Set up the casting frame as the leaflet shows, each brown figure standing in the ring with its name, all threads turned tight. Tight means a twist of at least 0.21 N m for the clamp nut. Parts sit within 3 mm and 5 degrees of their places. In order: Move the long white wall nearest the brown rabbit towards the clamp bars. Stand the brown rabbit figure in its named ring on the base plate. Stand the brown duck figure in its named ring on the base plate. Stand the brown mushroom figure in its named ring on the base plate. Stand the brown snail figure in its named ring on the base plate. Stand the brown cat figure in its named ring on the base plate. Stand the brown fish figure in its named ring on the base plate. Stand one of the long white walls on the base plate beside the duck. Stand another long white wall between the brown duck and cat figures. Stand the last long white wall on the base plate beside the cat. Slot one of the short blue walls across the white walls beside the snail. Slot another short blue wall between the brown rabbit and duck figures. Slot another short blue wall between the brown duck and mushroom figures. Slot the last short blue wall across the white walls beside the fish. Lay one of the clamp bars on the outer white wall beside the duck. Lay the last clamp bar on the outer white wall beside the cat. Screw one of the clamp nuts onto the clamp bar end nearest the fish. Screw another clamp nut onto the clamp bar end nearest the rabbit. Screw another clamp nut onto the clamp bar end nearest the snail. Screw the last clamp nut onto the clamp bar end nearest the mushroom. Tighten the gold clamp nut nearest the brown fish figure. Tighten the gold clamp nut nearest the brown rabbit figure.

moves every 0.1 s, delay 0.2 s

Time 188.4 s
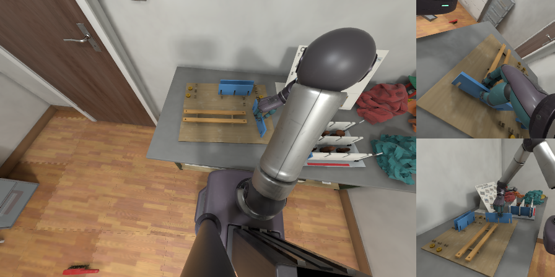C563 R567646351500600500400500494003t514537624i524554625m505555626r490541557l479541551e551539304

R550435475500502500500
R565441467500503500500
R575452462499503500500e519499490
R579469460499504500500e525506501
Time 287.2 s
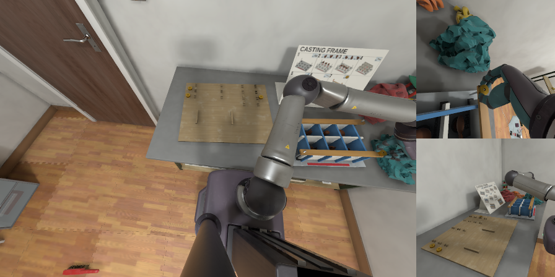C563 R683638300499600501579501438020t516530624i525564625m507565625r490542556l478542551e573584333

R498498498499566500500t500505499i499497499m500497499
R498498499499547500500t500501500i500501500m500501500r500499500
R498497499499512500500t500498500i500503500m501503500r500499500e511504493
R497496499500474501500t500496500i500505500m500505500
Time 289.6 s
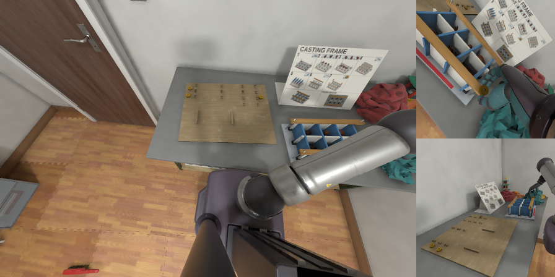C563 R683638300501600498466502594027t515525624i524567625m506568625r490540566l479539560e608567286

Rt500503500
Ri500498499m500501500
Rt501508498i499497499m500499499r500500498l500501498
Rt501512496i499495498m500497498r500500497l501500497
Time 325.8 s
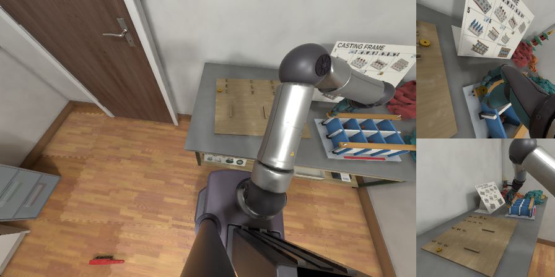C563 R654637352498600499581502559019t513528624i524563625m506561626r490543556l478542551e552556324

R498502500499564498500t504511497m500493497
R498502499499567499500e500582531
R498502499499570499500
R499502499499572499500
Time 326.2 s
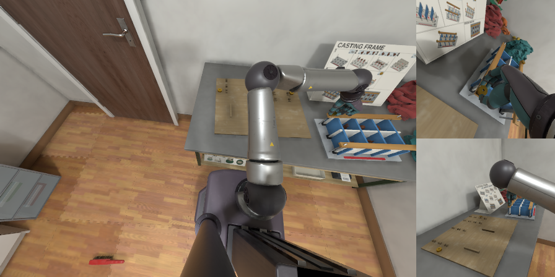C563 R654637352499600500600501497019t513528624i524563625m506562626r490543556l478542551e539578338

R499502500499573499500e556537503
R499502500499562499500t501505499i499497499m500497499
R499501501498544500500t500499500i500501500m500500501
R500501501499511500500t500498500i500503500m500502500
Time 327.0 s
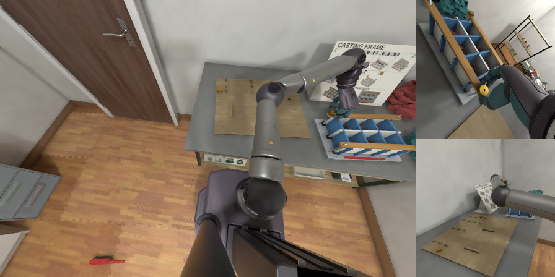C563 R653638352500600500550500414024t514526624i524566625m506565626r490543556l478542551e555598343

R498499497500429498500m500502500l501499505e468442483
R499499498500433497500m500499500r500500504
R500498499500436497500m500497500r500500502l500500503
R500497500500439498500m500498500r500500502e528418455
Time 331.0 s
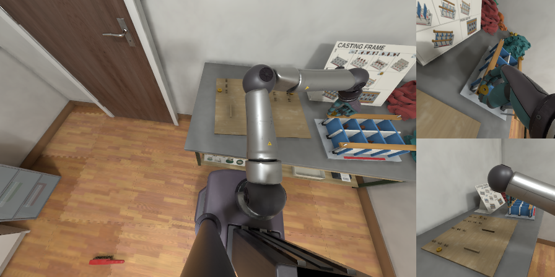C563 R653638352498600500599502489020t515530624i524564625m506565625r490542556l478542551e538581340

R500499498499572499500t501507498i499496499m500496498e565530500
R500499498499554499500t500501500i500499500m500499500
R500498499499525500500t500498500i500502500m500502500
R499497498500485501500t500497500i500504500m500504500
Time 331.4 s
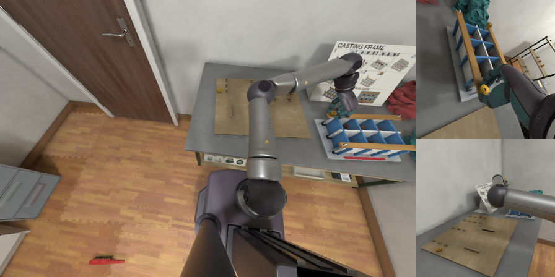C563 R653638352500600501562501422020t515530624i524564625m506565625r490542556l478542551e550598343

R499497498500453502500t501494500i500507500m500506500r500499501l500499501e456487503
R498498497500433501500t501494500r500497503l500500503
R499498497500427500500t500496500m500502500r500499506l500499504e449462494
R499499497500429499500t500499500i499501500r500499505l501497504
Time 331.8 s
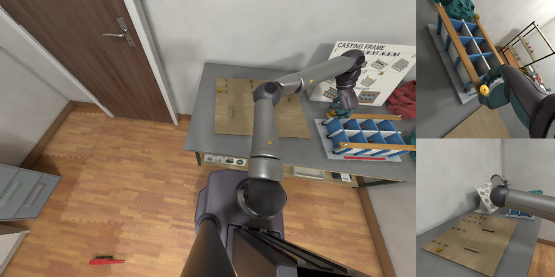C563 R653638352499600500559501419028t515526624i524568625m506569625r490542556l478542551e551598343

R499499497500433498500l501498505
R500499499500436498500r500500502l500500503e502422467
R500498500500438498500r500500502l500500503
R501497500501439498500r500500502e537423451
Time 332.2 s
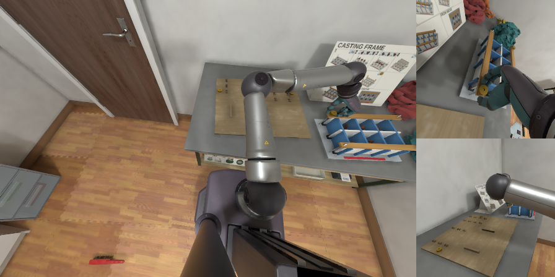C563 R653637352498600500599502483034t515522625i524571625m506571625r490540562l479539556e539583340

R501496500501439498500r500500502
R501496500502438499500r500500502e556451452
R501497499502432499500e563469457
R501497499502426499500
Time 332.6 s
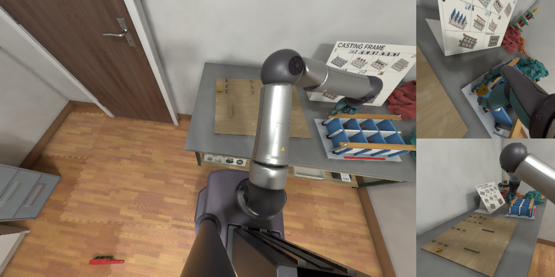C563 R653637352498600499588502548034t515522625i523571625m506571625r490540564l478539559e548559327

R501498498503421499500e572505474
R500498498503419500500
R500498497503418501500
R500499496502418501500t500506500i500495500m500495500e568544492
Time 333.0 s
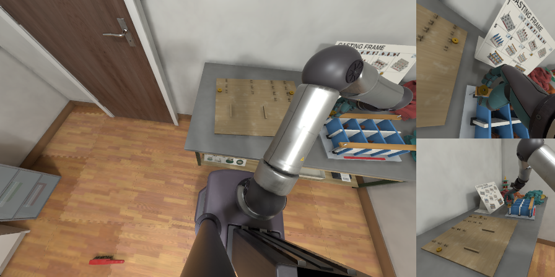C563 R653637352500600497531503595034t515522625i523571625m506571625r490540566l479539559e568552315

R500500497502419502500e563555496
R500502499501423502500i500495500m500495500
R499502499501444502500t500505500i500495500m500495500
R499501499501467502500t500502500i500499500m500499500
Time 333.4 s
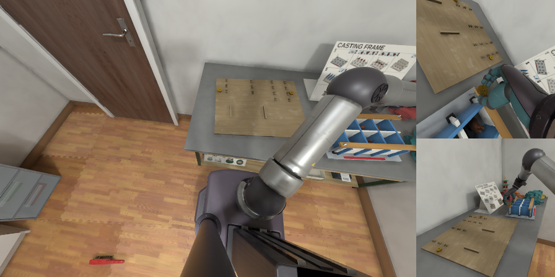C563 R653637352501600499446502584027t515526625i523568625m506568625r490540566l479539559e588564312

Rt500507498i500497499m500497499r500500499l500500499
Rt501512496i499494498m500496498r500500497l501500497
Rt501512496i499493498m500495498
Rt501512497i499493498m500494498r500500497
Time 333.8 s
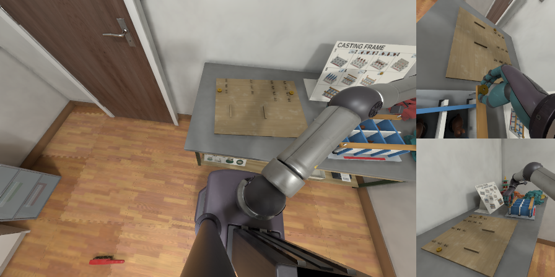C563 R653638352500600500413500549022t515528625i524566626m506565625r490540566l478539559e598575311

R499499499500504500500r500500497l501501498
R499498498500523499500l500500498
R498498498500546499500r500500497l500500498e469460501
R498498497500565499500r499500497l500500498
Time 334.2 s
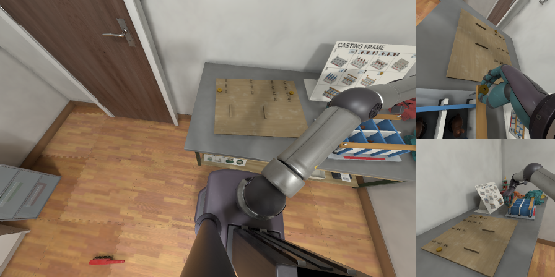C563 R653638352499600500413500548020t515530624i524565625m506564625r491540562l479539556e598576311

R498498497500575500500e445448503
R498498497501578500500r500501498l500501498
R499498497501580500500e434460507
R499497498500580499500
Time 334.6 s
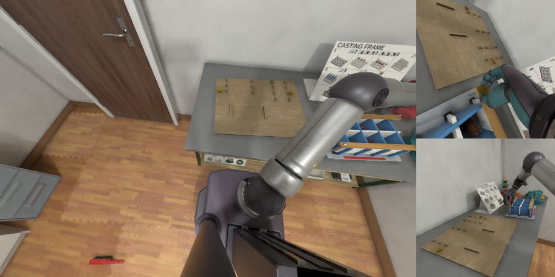C563 R653638352500600499453501588020t514530624i524565625m507564625r490540559l479540553e587562312

R499497499500579499500t503512497r499501499l500501499e428482517
R499496500500574499500
R500496501500568498500e432517536
R500496501500563498500t504512497r500501499l500501499e435537546
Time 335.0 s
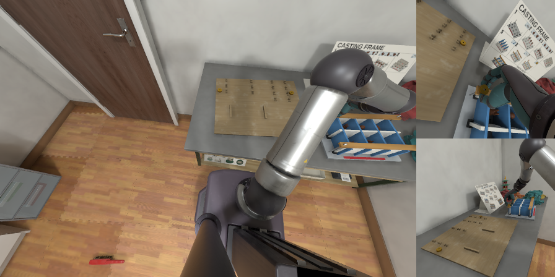C563 R653638352499600499536501593020t514530624i524565625m507564625r490541557l479541552e567552315

R499495502500561498500e439557552
R499496502500561498500e447572551
R499497501500561498500e460582547
R499498500499563498500
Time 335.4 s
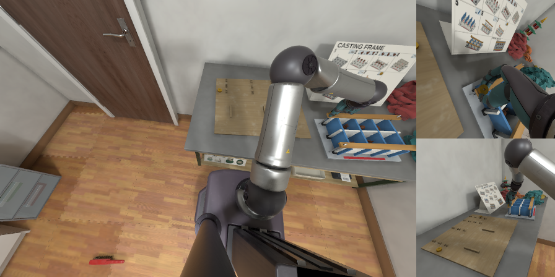C563 R653638352498600499589502546020t515530624i524565625m507564625r490542556l478542551e548560328

R499499500499566498500
R499499499499571498500e520571522
R500499499499575499500
R500499499498577499500t502510497m499495498r500501500
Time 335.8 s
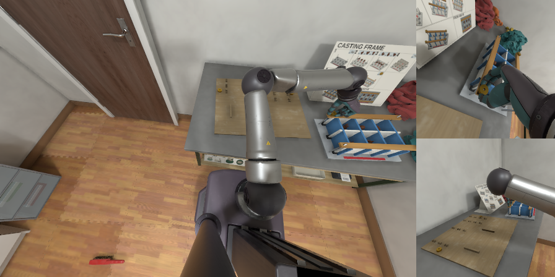C563 R653638352498600501598502481020t515530624i524565625m507564625r490542556l478542551e539584341

R500498499498563500500t501504499i500497499m500498499e560524497
R500498500498543500500t500499500i500501500m500501500r500499500
R500497499498505500500t501497500i500503500m501503500r500499500
R499497499499468501500t501496500i500505500m500505500
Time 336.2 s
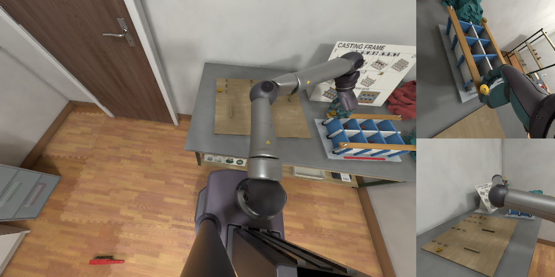C563 R653638352500600501555501417020t514529624i524565625m506564625r490543556l478542551e552598343

R498498498500441501500t501494500i500505500m500506500r500500503l500498503e446482503
R498499497500428500500r500499504l500499503
R498499497499427499500t500497500r500499507l501498506
R499499497499430498500l501499503e473438481
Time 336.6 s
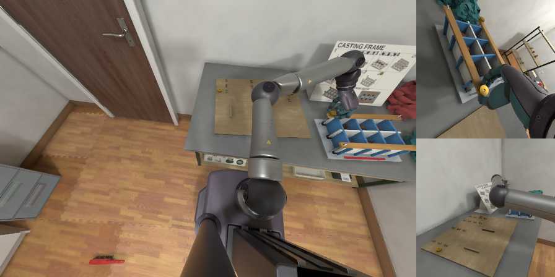C563 R653638352499600501566502425030t515525624i524570625m507569625r490541557l478542551e549597343

R499499498499434498500r500500504
R500498500500437498500r500500502l500500502e512421463
R500497501500439498500r500500502
R501496501501440498500r500500502e544429450
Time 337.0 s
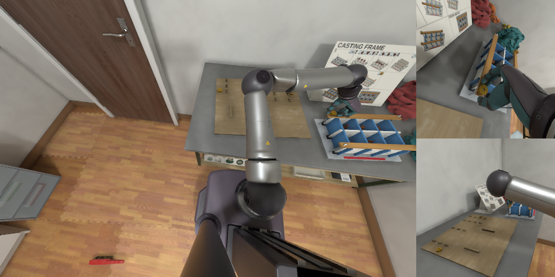C563 R653637352498600500600502492034t515522624i524571625m506572625r490540563l479540556e539579339

R501496501501439498500l500500502e553443450
R501496500501435499500e560461454
R501497499502428499500e567479462
R501497498502423499500l501499501
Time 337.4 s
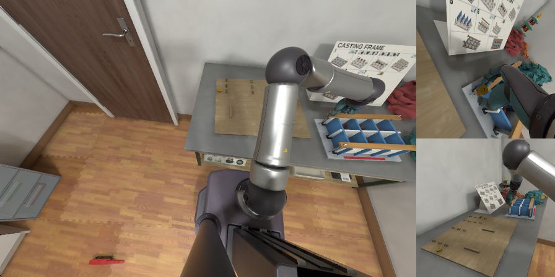C563 R653638352498600499584502555035t515522624i524571625m506572625r490540566l478540558e550557325

R501498498503419500500
R501498498503418500500e572528485
R501498496503418501500
R500499496502418501500t500505500i500496500m500495500
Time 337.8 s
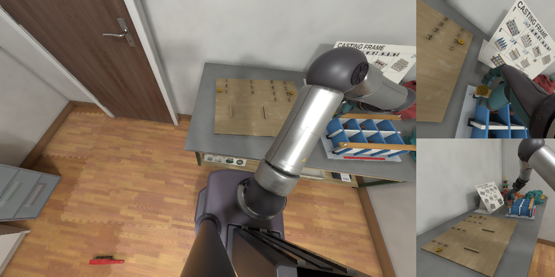C563 R653638352500600497520503598035t515522624i524571625m506572625r490540566l479539560e570553315

R500501498501419502500e561560497
R500502499501432502500t500505500i500496500m500495500
R499502499500456502500t500504500i500496500m500495500
Rt500504500i500496500m500496500
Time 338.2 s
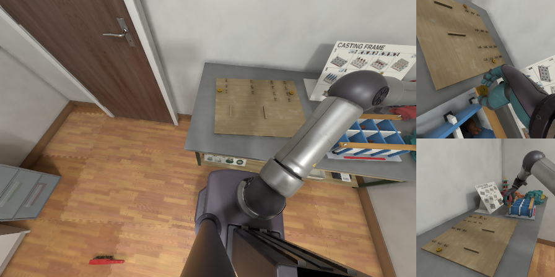C563 R653638352501600499437501578028t515525624i524568625m506568625r490540566l479539560e590566312

Rt500499500i500496500
Rt500504499i499499500l500500499
R499500499500499500500t501510497i499498499m500497498r500500497l500500498
Rt501515496i499497498m500495497l501500497
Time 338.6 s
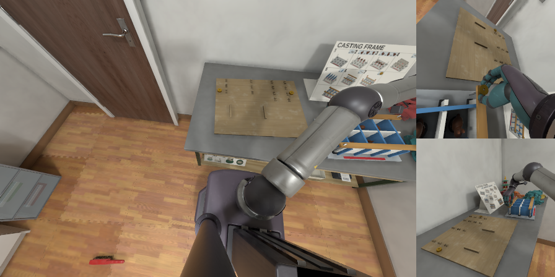C563 R653638352500600500413500549023t515527625i524565625m506564626r490540566l479539560e598575312

Rt501513497r500500497
R499499499500512500500i499495499m500494498r500500497l501500497
R499499498500535500500r500500497
R498499498501557500500r500500497l500500497e462453500
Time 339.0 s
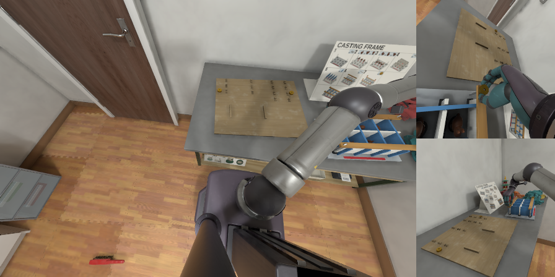C563 R653638352500600500412500548021t515529624i523565625m507564625r490540563l479539557e598576312

R498499497501571500500m499493498r500500497
R498498497500577500500e441450504
R499498497500579500500t502513497i500495499r500501497l500501498
R499498498500580499500e431465509
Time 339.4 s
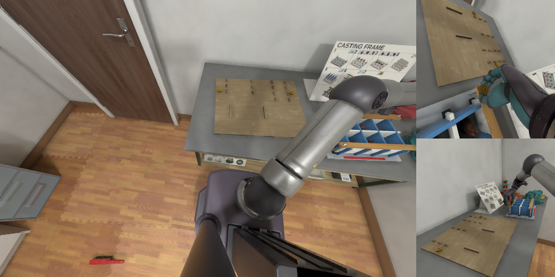C563 R653639352500600500444500583020t514529624i523565625m507564625r491540560l479539554e589565312

R499498498500580499500
R499497499500577499500r499501499l500501499e429489521
R500496500500571499500e432507530
R501496500500566498500e434528542
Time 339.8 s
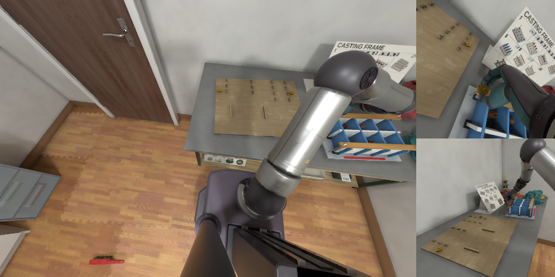C563 R653638352499600499527501596020t514529624i524564625m506564625r491541557l479540552e570552315

R502496499500562498500r500502499l500501499e438548549
R502497498499561498500
R503498495499562498500
R503499492498563498500t501510497i500498500m497485495e470586544
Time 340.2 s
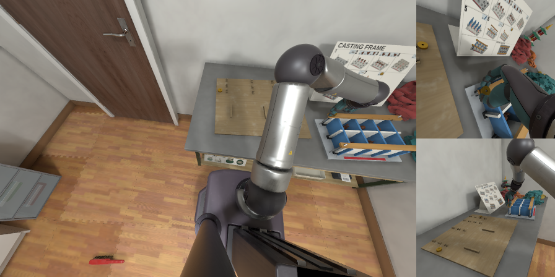C564 R653638353498600500585502553019t514531624i523561624m509570627r490542556l478541551e550557325

R503500488497566498500e489587537
R502501489497552499500i500498500e500567525
Rt496489503i500504501m499499500r500497510l501498509
R499501495498515500500t493485504
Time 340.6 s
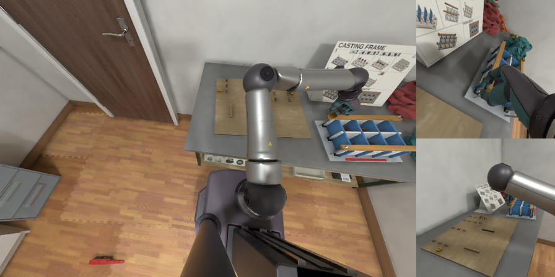C564 R653638353499600502600501491005t519541622i523558624m508563625r490543556l478542551e538580339

Rt492484504m499498499
Rt492490502m498497499r500500502l500500502
Rt496497500m498496498r500500501
Rt501504499
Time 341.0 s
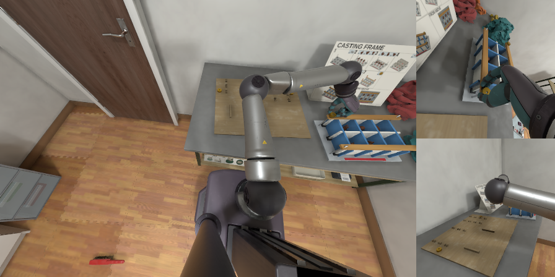C563 R653638352501600501593500464020t516529625i523562625m507565626r490540565l479539559e539590342

R500499499500500500500t503506499m500495498
hold
Rt502504499m500494498
Rt501504499m500494498
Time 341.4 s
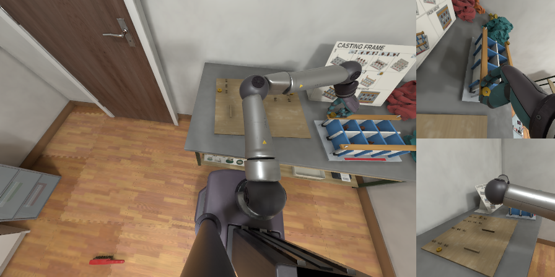C563 R653638352501600501593499463021t513528625i523562625m506565626r490540566l479539559e539590343

Rt501504499m500493498
R499500500t501504499
Rt500505499m500493497
R498501500499500501500m500492497
hold
Rt500505499
Rm499491496
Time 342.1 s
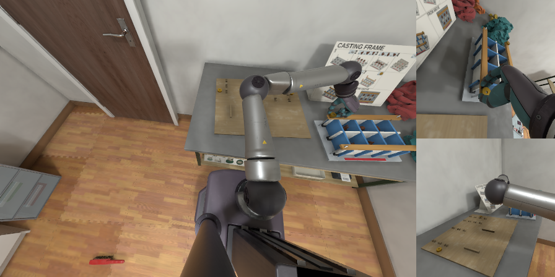C563 R654638352501600500593499463018t516530625i523562625m506564626r490540566l479539559e539591343

hold
Rt499505499m499490496
hold
R498500500500504500500
R498500499500518501500m500489496
R498500499500534501500t499505499
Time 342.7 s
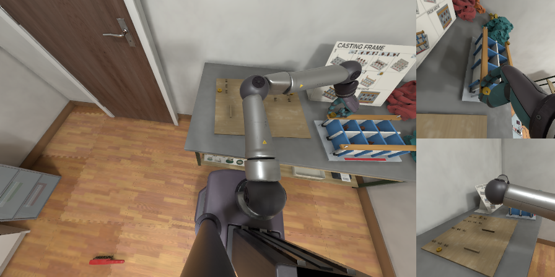C563 R653638352500600500593500463018t515531625i523562625m506565626r490540566l479539559e539591343

R498500499500546501500e535526504
R498500499500552500500m499487495
R498500500500554500500
R497500500500552500500t499496499i500507500m498493495
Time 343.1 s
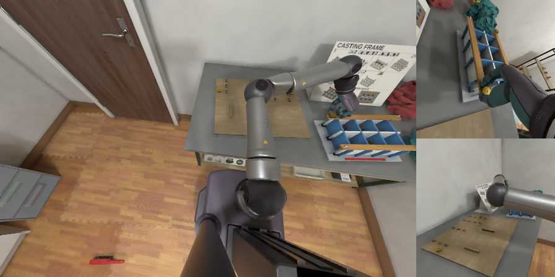C563 R654638352500600500575500434018t515532624i523562625m507566626r490540566l479539559e544595344

R497500501500541500500t499492499i500509500m498495495
R496500502500523501500t499491499m498495495
R496498502500489501500t500493500m499494495e489502503
R496497501500457501500t501496501m499493496e452496508
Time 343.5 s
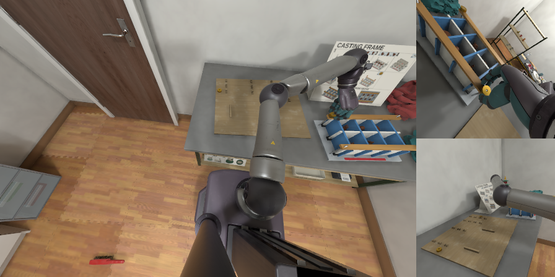C563 R654638352501600500533500405027t514527624i523569625m506570625r490540566l479539559e560599342

R496497500500434500500m499493497e432487508
R497497499500425499500e432471501
R498497498500425499500m500494498
R499499498499428498500m500495499e466442484
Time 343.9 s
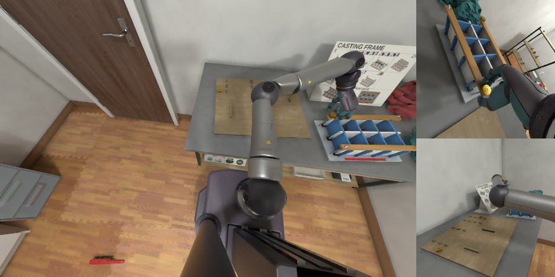C563 R653638352498600501568502427034t515522624i523571625m505570624r490540566l479539559e552598343

R499499499500432498500m501496500
R499498500500436497500m501498500e505423466
R499497500500439498500m501501501
R500497500500440498500m501505502e539426451
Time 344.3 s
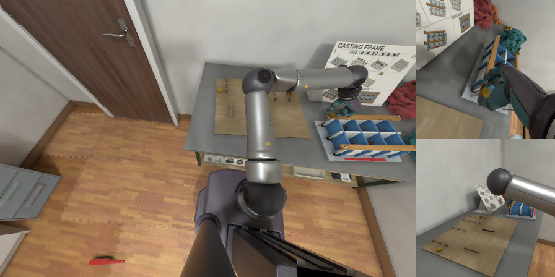C563 R653638352497600500600503496032t515522624i523571625m505565623r490540566l479539559e539581340

R501496500501439498500m501505502e551438449
R501496499502435498500m501504501e559455452
R501496499502431499500e564473459
R502497498502427499500t499501500m500501500e568492468
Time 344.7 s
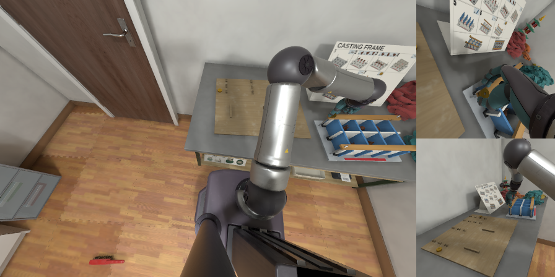C563 R653638352498600499582503558034t516522625i523571625m506570625r490540566l479539559e549558326

R502498497503423499500
R501499497503420500500t498503499e571523483
R502499496503419500500i500497500m500497500
R501501497502418501500t497503499i500496500m500496500
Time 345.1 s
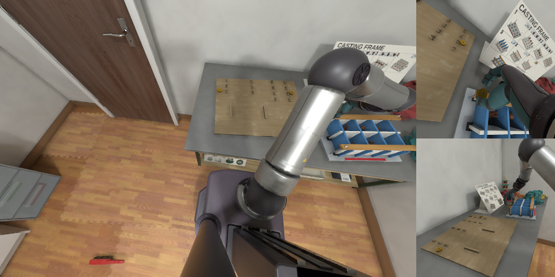C563 R653637352500600498517502599037t518519625i523571625m507571625r490540566l479539559e569552315

R501502498501420501500t498501500m500496500e562555497
R500502498501442502500i500496500m500496500
R499501498501471502500i500496500m500496500
R498500498501509501500i500496500m500496500
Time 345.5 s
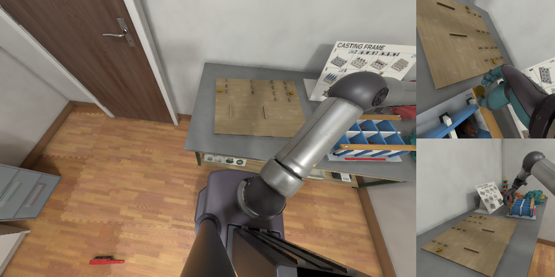C563 R653638352501600499436501576031t515521624i523568625m507567625r490540566l479539559e589564312

R498499498500540500500t500504500i501500500m500499500
R498499498500562500500t501509498i500498499m500498499r500500499l500500499e455457502
R498499497500572500500t501514498i500496499m500496499r500500497l500500497
R499498497500577500500t501514497i499494499m499495498l501500497e437461507
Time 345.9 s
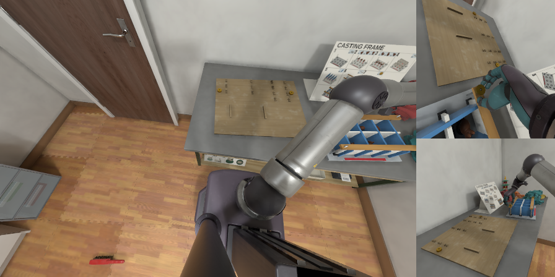C563 R653638352500600500442500582027t515522625i524564625m507563625r490540566l479539559e591567312

R498498498500578500500r500500497
R497497500500578500500t505512498i499496499m500497499r500500497l501501498e429479516
R496497502500577499500t507511498l500500498e426496526
R496496504501573499500t509511498r500500497l500500498e426515537
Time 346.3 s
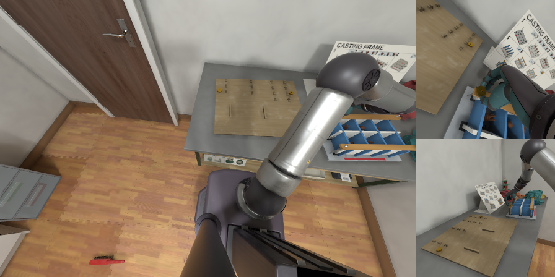C563 R654639352499600499520501598017t509528623i523560624m506559623r490540563l479539556e574554314

R496495506501567498500r500500497l500500498e430533544
R496495507501562498500t512511498l500501498e437550549
R495496508501560498500r500501497l500501498e445566550
R495497508500560498500t513511498l500501498e456579547
